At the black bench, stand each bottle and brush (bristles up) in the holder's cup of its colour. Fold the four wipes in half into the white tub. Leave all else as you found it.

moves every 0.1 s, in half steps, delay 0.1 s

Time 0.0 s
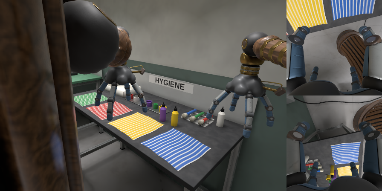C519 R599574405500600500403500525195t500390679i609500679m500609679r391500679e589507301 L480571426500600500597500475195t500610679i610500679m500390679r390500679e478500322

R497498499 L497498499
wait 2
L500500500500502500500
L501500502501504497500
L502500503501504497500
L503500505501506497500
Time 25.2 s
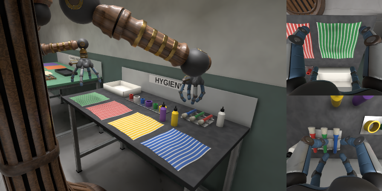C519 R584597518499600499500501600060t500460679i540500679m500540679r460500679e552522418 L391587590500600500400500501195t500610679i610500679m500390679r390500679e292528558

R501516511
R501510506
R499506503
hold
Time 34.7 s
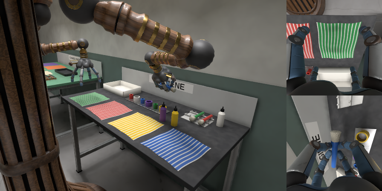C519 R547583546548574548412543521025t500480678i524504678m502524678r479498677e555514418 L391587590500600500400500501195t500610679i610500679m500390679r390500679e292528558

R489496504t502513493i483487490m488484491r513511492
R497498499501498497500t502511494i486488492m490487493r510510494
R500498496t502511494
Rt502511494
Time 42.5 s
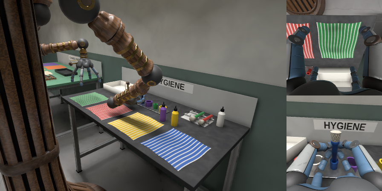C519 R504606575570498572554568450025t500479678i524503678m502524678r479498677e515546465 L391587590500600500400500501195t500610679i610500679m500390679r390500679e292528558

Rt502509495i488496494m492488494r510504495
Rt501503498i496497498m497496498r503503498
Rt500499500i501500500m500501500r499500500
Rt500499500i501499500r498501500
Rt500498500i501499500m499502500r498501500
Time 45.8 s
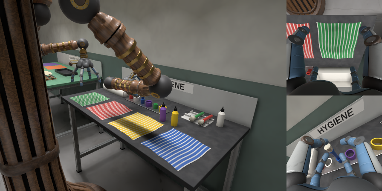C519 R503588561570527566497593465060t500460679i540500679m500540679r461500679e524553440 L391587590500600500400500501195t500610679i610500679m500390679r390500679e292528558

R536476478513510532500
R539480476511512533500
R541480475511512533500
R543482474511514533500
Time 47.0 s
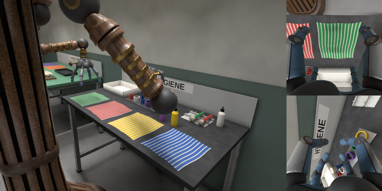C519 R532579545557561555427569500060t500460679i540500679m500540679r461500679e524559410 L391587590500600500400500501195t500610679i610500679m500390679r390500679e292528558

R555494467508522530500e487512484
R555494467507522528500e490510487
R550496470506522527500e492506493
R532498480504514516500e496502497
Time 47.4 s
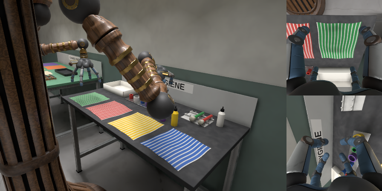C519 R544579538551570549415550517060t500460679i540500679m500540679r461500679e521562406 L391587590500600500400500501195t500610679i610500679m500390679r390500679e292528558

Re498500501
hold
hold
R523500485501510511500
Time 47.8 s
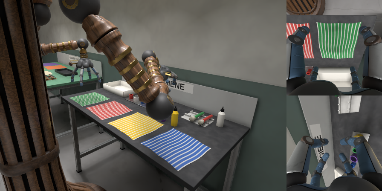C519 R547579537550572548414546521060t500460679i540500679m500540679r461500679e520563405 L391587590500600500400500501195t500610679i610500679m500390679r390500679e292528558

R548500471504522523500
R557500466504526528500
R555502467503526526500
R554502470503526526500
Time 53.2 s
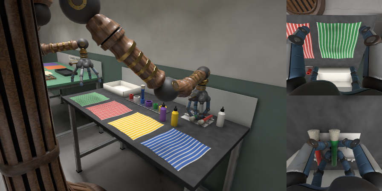C519 R594621509500600500504500600033t500474679i528500679m500526680r474499680e529553428 L391587590500600500400500501195t500610679i610500679m500390679r390500679e292528558

Ri499500499m499496498r503501498
Rt500505497i493499496m499488496r510501495
Rt500510495i486499493m499482493r516501493
Rt500512493i483499491m499480490r519502490
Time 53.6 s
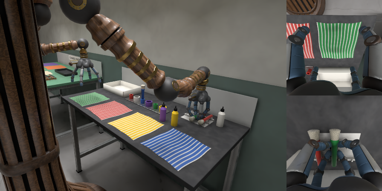C519 R594621509500600500504500600031t500475679i527501679m501526679r476499679e529553428 L391587590500600500400500501195t500610679i610500679m500390679r390500679e292528558

Ri484498492r517504491
Ri486496493m496484491r515505492
hold
Ri487494494m495484492r515506493
hold
R501494497
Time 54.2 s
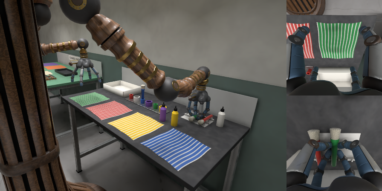C519 R594621509500600500504500600025t500477678i524503677m503522678r479497678e529553428 L391587590500600500400500501195t500610679i610500679m500390679r390500679e292528558

R501486497i486493493m494484492r515507492
R499476498
R498468497
R500458496500498500500i486492493m493484491r515508492
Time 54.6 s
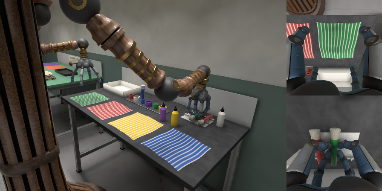C519 R594618510500600500504500600026t500477678i524503677m503522678r479497678e529552428 L391587590500600500400500501195t500610679i610500679m500390679r390500679e292528558

R499448498502496499500
R497444499504490495500
R495448498507478492500i486491493m492484492r515509492
R492458498508470489500e503504473
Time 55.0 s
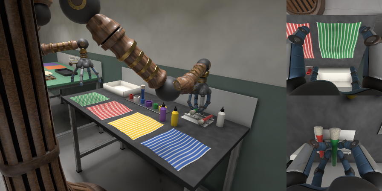C519 R594608510502600502500498600026t500477678i524502677m503522678r479497678e530552426 L391587590500600500400500501195t500610679i610500679m500390679r390500679e292528558

R492466498509468488500
R491470500508468486500i486490493m491484491r515510492
R487474505508468486500
R485476506507468484500
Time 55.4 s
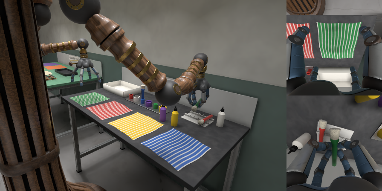C519 R593600510511599509476493597026t500477678i524502677m503522678r479497678e529554419 L391587590500600500400500501195t500610679i610500679m500390679r390500679e292528558

R482478505506468485500
R481480506506468485500i487489493m490484492r515511492
R479480507506468483500
R475482509505468481500
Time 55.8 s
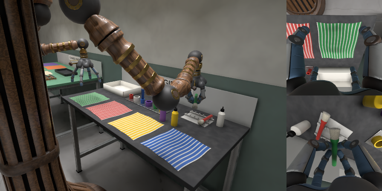C519 R589595512519597518452493587026t500477678i524502677m503522678r479497678e526558414 L391587590500600500400500501195t500610679i610500679m500390679r390500679e292528558

R476482511504470482500t501511495m489484491r515512492
R475482512504470482500
R473484513503470480500
R470484512502470478500e490508478
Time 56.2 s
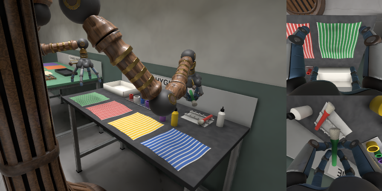C519 R585591515526593525434498575026t500477678i524502677m503522678r479497678e522561409 L391587590500600500400500501195t500610679i610500679m500390679r390500679e292528558

R470484512502470478500
R468486513500472479500
R467488514500472479500t501511494m488484491r515512491
R466488517499472478500
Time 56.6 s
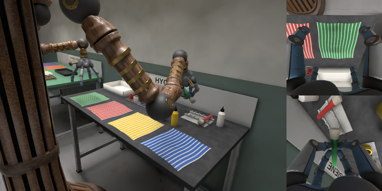C519 R578587519536587534418512556026t500477678i524502677m503522678r479497678e520563404 L391587590500600500400500501195t500610679i610500679m500390679r390500679e292528558

R468488516501474477500
R466488517501474477500
R465488515498474476500
R465490515497474474500
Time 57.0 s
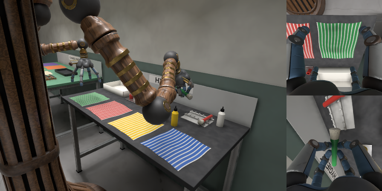C519 R571585524543580542412527538026t500477678i524502677m503522678r479497678e516566400 L391587590500600500400500501195t500610679i610500679m500390679r390500679e292528558

R464492518497474474500
R468492516497478479500
R476494511497484483500
R487496505499490489500
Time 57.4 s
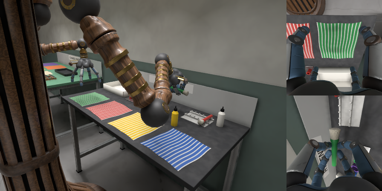C519 R563583528549573548413545520026t500477678i524502677m503522678r479497678e515566397 L391587590500600500400500501195t500610679i610500679m500390679r390500679e292528558

R494498501500494496500
hold
hold
R493498499500496496500
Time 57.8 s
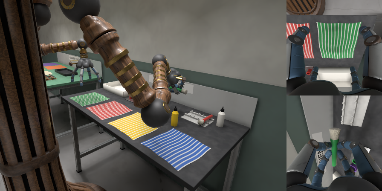C519 R561582530550571550415550515026t500477678i524502677m503522678r479497678e515566396 L391587590500600500400500501195t500610679i610500679m500390679r390500679e292528558

R484498504498492488500
R474496510496486480500
R468494516495480475500t501511494r515512492
R466496517496478472500t501511494
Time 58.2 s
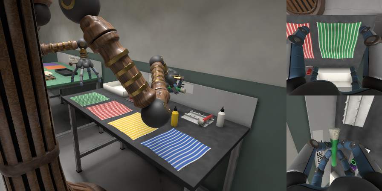C519 R559582531552568551417555511026t500477678i524502677m503522678r479497678e516565395 L391587590500600500400500501195t500610679i610500679m500390679r390500679e292528558

R466498517495480471500t501511494
R466498517493482472500t501511494
R466498517493482472500t501511494
R468500516492482470500t501511494
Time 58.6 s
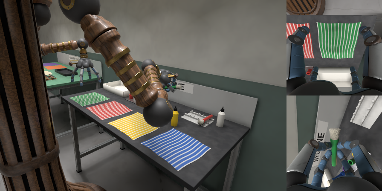C519 R551581536558558557433574494026t500477678i524502677m503522678r479497678e518564394 L391587590500600500400500501195t500610679i610500679m500390679r390500679e292528558

R469502515492482470500t501511494
R469502515492484470500t501511494
R470502512492486470500t501511494
R470504512492486470500t502511494
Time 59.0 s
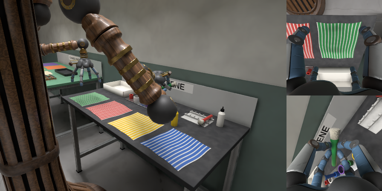C519 R544581540562547562453586482026t500477678i524502677m503522678r479497678e521561395 L391587590500600500400500501195t500610679i610500679m500390679r390500679e292528558

R473506513491486468500t502511494e508494514
R475508512491486468500t502511494
R475508512491488468500t502511494
R476508511491490468500t502511494
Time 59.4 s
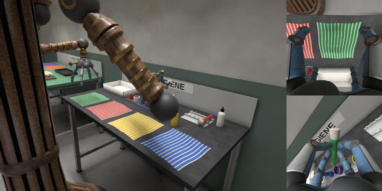C519 R538582544566536566477593472026t500477678i524502677m503522678r479497678e524559398 L391587590500600500400500501195t500610679i610500679m500390679r390500679e292528558

R478510510490490469500t502511494
R482512508490490469500t502511493
R482514508490492466500t502511493
R483514507490494466500t502511494
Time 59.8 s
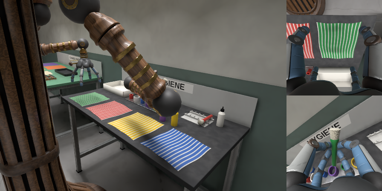C519 R533584547568525569503593463026t500477678i524502677m503522678r479497678e526557403 L391587590500600500400500501195t500610679i610500679m500390679r390500679e292528558

R484516504489494467500t502511494
R488518502489494467500t502511494
R489518501491496468500t502511494e498502522
R493518499492498470500t502511494
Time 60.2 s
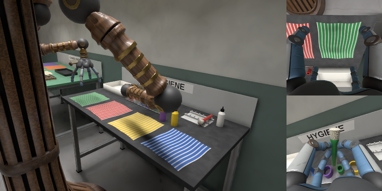C519 R530588548570513571528586457026t500477677i524502677m503522678r479497678e528556408 L391587590500600500400500501195t500610679i610500679m500390679r390500679e292528558

R495518498492498473500t502511494
R496516497492498477500t502511494m488483490
R496516497494498481500t502511494
R496522497497500486500t502511494
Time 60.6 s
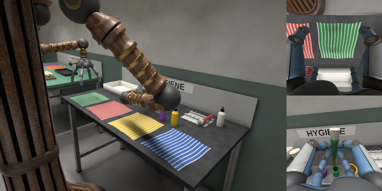C519 R529592549570502571546575452026t500477677i524502677m502522678r479497678e528556412 L391587590500600500400500501195t500610679i610500679m500390679r390500679e292528558

R498528497498500492500t502511494
R499526498498500497500t502511494
R501518497t502511494
R499508498t502511494
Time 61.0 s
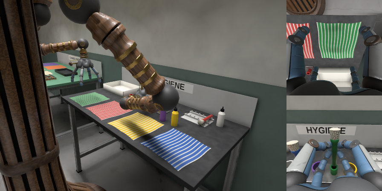C519 R528597549570499572552570451026t500477677i524502677m502522678r479497678e526557415 L391587590500600500400500501195t500610679i610500679m500390679r390500679e292528558

R501502497t502511494
Rt502511494r515512491
Rt502511494
Rt502511494
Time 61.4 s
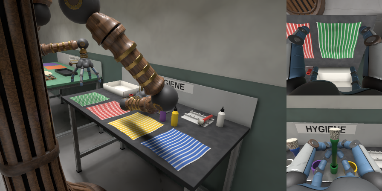C519 R528598549570499572552570451026t500477677i524502677m502522678r479497678e526558415 L391587590500600500400500501195t500610679i610500679m500390679r390500679e292528558

R498500497t502511495
R498502497t502511495
R499506498t502511495
R501508497t502511494
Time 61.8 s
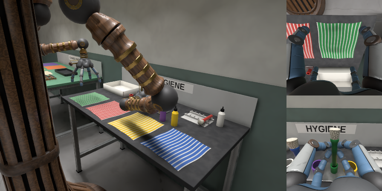C519 R528599549570499572552570451026t500477678i524502677m502522678r479497678e525558415 L391587590500600500400500501195t500610679i610500679m500390679r390500679e292528558

R501508497t502511494
R499508498t502511494
R498508497t502511494
R500506496t502511494
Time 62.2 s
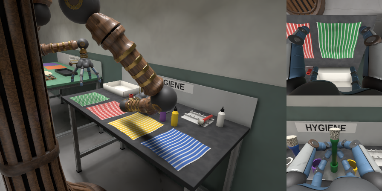C519 R528601549570499572552570451026t500477678i524502677m502522678r479497678e525558416 L391587590500600500400500501195t500610679i610500679m500390679r390500679e292528558

R501506497t502511494
Rt502511494r515512492
Rt502511494
Rt502511494
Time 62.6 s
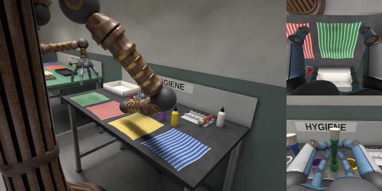C519 R528603549570499572552570451026t500477678i524502677m502522678r479497678e524559416 L391587590500600500400500501195t500610679i610500679m500390679r390500679e292528558

Rt502511494
R501500497t502511494
Rt502511494
R499502498t502511494
R499504498t502511494
R500508496t502511494
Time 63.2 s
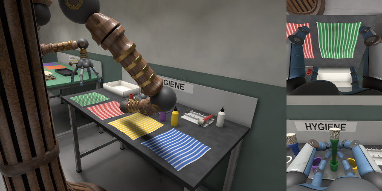C519 R528603549570499572552570451026t500477678i524502677m502522678r479497678e524559416 L391587590500600500400500501195t500610679i610500679m500390679r390500679e292528558

R500512496t502511494
R501514497t502511494
R499512498t502511494
R499510498t502511494
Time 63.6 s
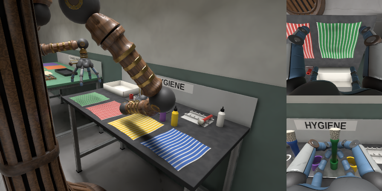C519 R528606549570499572552570451026t500477678i524502677m502522678r479497678e523560416 L391587590500600500400500501195t500610679i610500679m500390679r390500679e292528558

R501508497t502511494
Rt502511494
Rt502511494
Rt502511494
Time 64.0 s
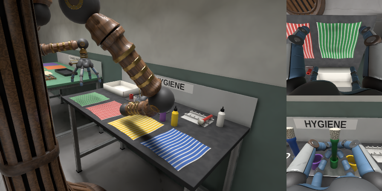C519 R528608549570499572552570451026t500477678i524502677m502522678r479497678e522560417 L391587590500600500400500501195t500610679i610500679m500390679r390500679e292528558

Rt502511494
Rt501509495i490492495m496487493r512504494
Rt500503498i497497498m497496498r504503498
Rt500499500i501500500m500501500r499500500
Rt500499500i501500500r498501500
Rt500498500i501499500m499502500r498501500
Rt500498500i502499500m499502500r497501500
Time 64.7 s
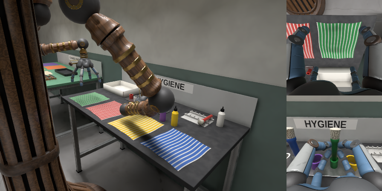C519 R528608549570499572552570451029t500475678i526503677m504524679r478496678e523560417 L391587590500600500400500501195t500610679i610500679m500390679r390500679e292528558

Rt500494500i506498500m498508500r492502500
Rt500490500i511498501m498511500r487503500
Rt500493500i509498501m498508500r491502500
Rt500497501i504499501r495501501
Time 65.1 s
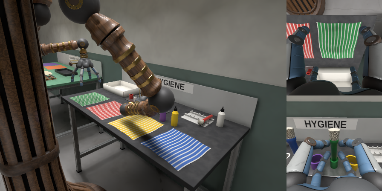C519 R528608549570499572552570451046t500467678i533501678m502532678r468499678e523560417 L391587590500600500400500501195t500610679i610500679m500390679r390500679e292528558

Ri500499501r499501501
Rm499502501
hold
Rm498503501
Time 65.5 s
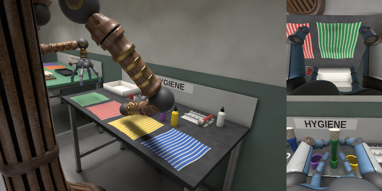C519 R528608549570499572552570451048t500466679i535500679m501533678r465500679e523560417 L391587590500600500400500501195t500610679i610500679m500390679r390500679e292528558

hold
hold
hold
R495500491
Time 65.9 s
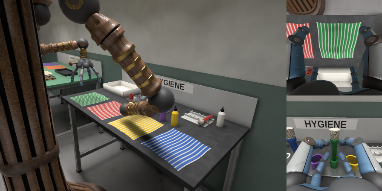C519 R528608549570499572552570450049t500466679i535500679m499534679r465500679e523560417 L391587590500600500400500501195t500610679i610500679m500390679r390500679e292528558

R488498486m500503501
R479496479
R476496474m501500500
R474492473m501499500
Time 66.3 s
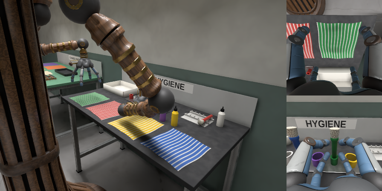C519 R525607546570499572552570451051t500466679i535500679m499536679r465500679e522561415 L391587590500600500400500501195t500610679i610500679m500390679r390500679e292528558

R474490473
R476486472
R477486476
R487490484
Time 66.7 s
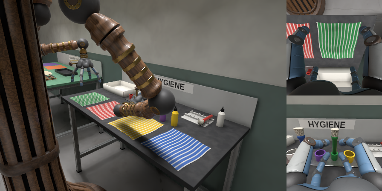C519 R519605540570499572552570451050t500466679i535500679m500535679r465500679e522561412 L391587590500600500400500501195t500610679i610500679m500390679r390500679e292528558

hold
hold
hold
R504478495505502513500t500497500i502500500m500502500r498500500e500500484
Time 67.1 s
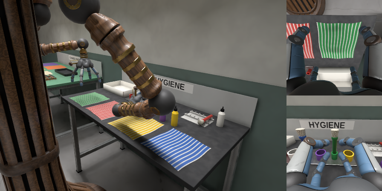C519 R518605539570499572552570451050t500466679i535500679m500535679r465500679e523561411 L391587590500600500400500501195t500610679i610500679m500390679r390500679e292528558

R507456492509504529500t500494500i506500500m500505500r494500500
R508448489512506534500
R509450491513506536500
R513454490512506534500
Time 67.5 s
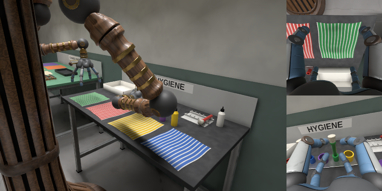C519 R519596538571509569534582454060t500460679i540500679m500539679r460500679e523560406 L391587590500600500400500501195t500610679i610500679m500390679r390500679e292528558

R516460487512506534500
R520464482512508534500
R523470480512508534500
R528472480512508534500e495500462
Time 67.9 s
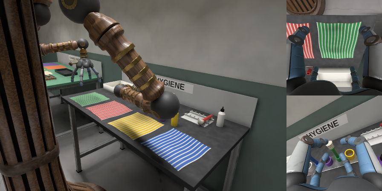C519 R523589535571522567508592461061t500460679i541500679m500540679r459500679e524559399 L391587590500600500400500501195t500610679i610500679m500390679r390500679e292528558

R530474479511508533500e492502461
R533476477513510532500e494500464
R537480475511512533500e493498467
R538480474511512533500
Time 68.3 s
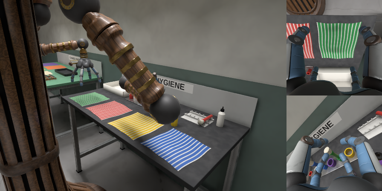C519 R530584531568534565481594470061t500460679i541500679m500540679r459500679e523559390 L391587590500600500400500501195t500610679i610500679m500390679r390500679e292528558

R540480473511514533500
R544480473511514533500
R544482473511514533500
R549484473509516532500e488504479
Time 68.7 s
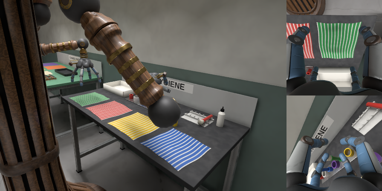C519 R539580526564546561455588481061t500460679i541500679m500540679r459500679e521558383 L391587590500600500400500501195t500610679i610500679m500390679r390500679e292528558

R551484472509518532500
R552484471509518532500
R554486470508518530500
R555488472508520530500
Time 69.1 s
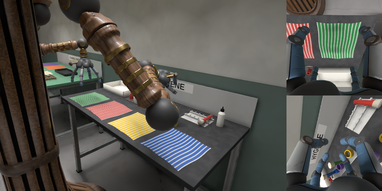C519 R550577520559557557434574494061t500460679i541500679m500540679r459500679e519559379 L391587590500600500400500501195t500610679i610500679m500390679r390500679e292528558

R558490472508522530500e493508504
R560490471508522530500e495508507
R560490471507522528500
R560490471506524527500
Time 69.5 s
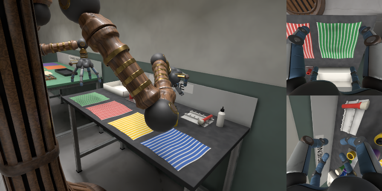C519 R563576514553567551418557510061t500460679i541500679m500540679r459500679e518560378 L391587590500600500400500501195t500610679i610500679m500390679r390500679e292528558

R555492476505522525500
R534496483504514516500
hold
hold
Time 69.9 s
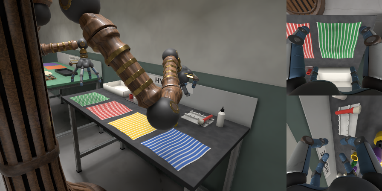C519 R572575510549574547413543523061t500460679i541500679m500540679r459500679e520559380 L391587590500600500400500501195t500610679i610500679m500390679r390500679e292528558

R499498498499500498500
hold
R504498495501502502500
R527496487501510511500
